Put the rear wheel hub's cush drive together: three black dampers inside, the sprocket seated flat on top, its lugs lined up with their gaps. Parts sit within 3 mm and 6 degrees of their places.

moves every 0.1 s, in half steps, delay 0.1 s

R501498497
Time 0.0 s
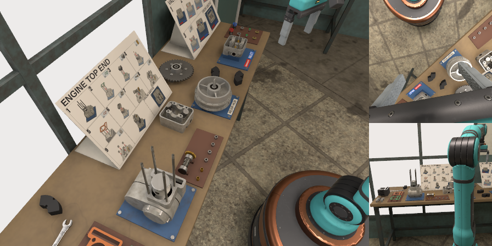C550 R588605424500600500417500444110

B499503500
B497511500
B494523500
B491535501
B488545501
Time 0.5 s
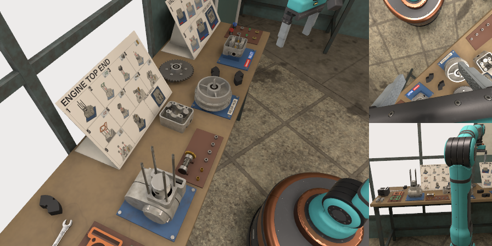C550 R585605420500600500417500444110

B485554501
B483561501
B482566502
B481569502
B481570502
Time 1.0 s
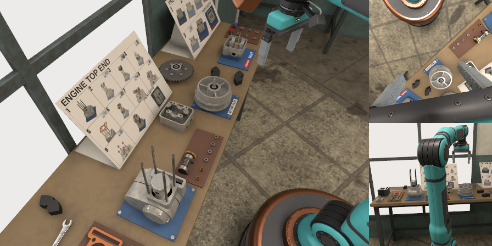C550 R565605397500600500418500443110

B481569501
B482566501
B484560501
B486552502
B488542501
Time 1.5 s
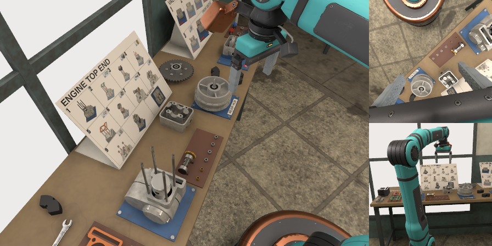C550 R543605370500600500418500443110

B491532501
B494520500
hold
hold
hold
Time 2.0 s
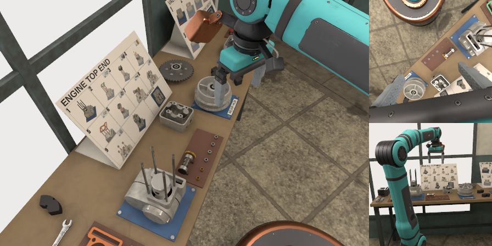C550 R535605361500600500418500443110

hold
R497500497
R478506499500492500500
R454514501500484500500
R421526503500470500500
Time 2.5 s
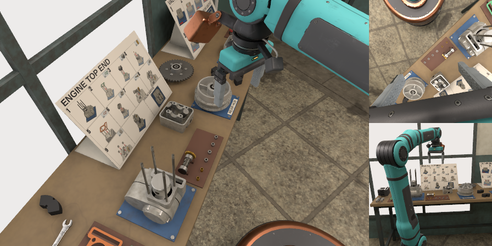C550 R534605361500600500419500441110

R396534503500458500494
R380540502500446500500
R374544502500438500491
R373544498501430502500
R375544498499426503495
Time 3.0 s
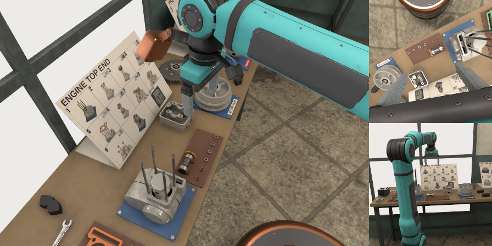C550 R511613362501600500445501417099

R377542493499422503500
R381542491499422503495
R384540488501420502500
R388538487501420502495
R392538486500420500500
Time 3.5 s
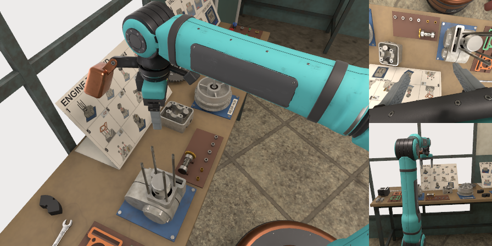C550 R485623361501600501499501400084

R393538483498422501495
R396538480498422501500
R398536477499422503495
R400536472499420503500
R401536468499420503495
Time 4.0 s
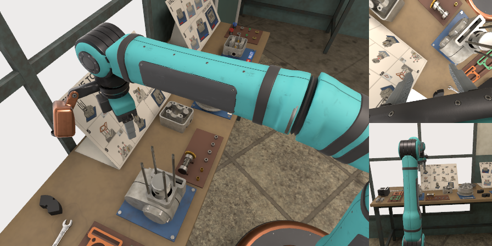C550 R462631356500600501555500417074

R401538463500420500500
R401538457500422500495
R403536450500422500500
R405538443498422501495
R405540437498422501500
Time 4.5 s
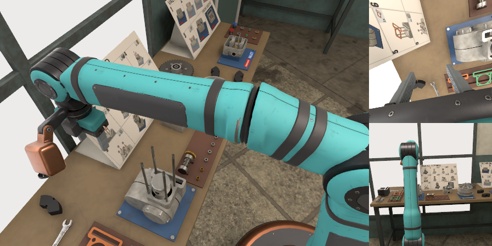C550 R440640348500600501593500462059

R405544431498422501495
R404550429501424502500
R406556428501426502497
R409566431500432500500
R415574436498438501500
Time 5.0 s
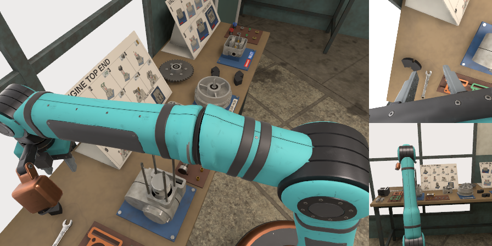C550 R419651333500600501598500519051

R428588444498446501500
R445594455498456501500
R465584472500472500500
R482566485
R496536493
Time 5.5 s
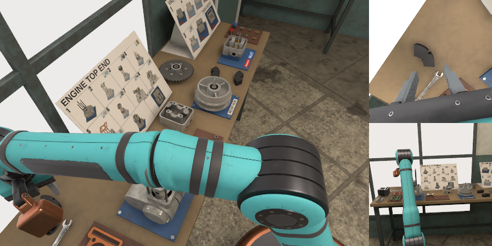C550 R406670323501600500586499551051

R501514497
hold
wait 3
R504494499
hold
hold
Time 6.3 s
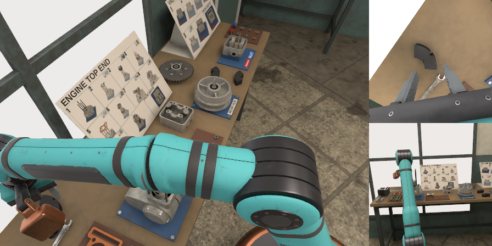C550 R405673322500600500586499551051

hold
hold
R502512499
R500530500
R499548498
R499552498
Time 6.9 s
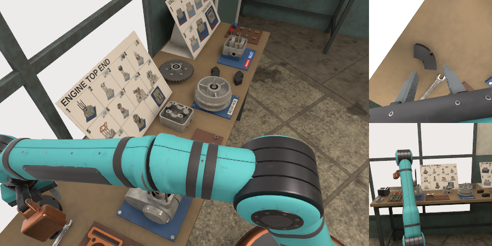C550 R405675322500600500586500551051

R502542499
R504530499
R504516501
R502506499
hold
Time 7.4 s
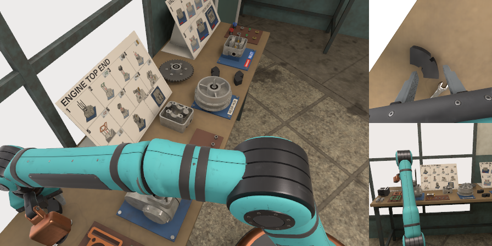C550 R405684322501600500586499551051

R502498499501500502460
R502496499501500502460
R502496499500500500460
R502496499500500500467
hold
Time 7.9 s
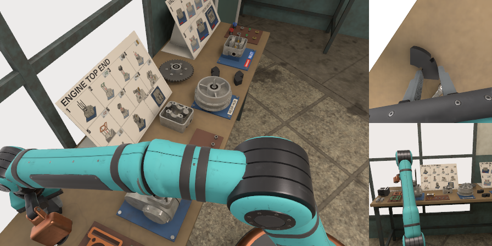C550 R405684322500600500586500551031

hold
hold
hold
R502472499
R504444501
R507406502498508501500
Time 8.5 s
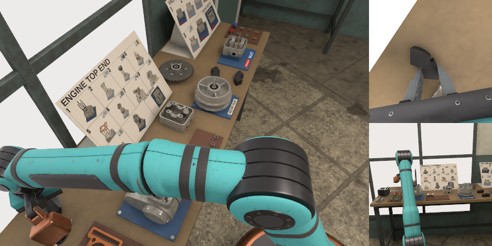C550 R405683322500600500586500551031

R513382506500518500500
R527374516500528500500
R544376525500534500500
R570394540500540500500
R589412552501544502500
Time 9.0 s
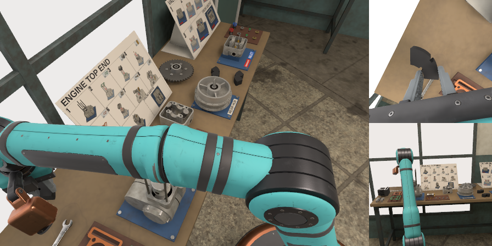C550 R410659325500600500593500536031

R603440562500548500500
R611462568500550500500
R616480571500552500500
R619490572502556499500
R619494572502558499500
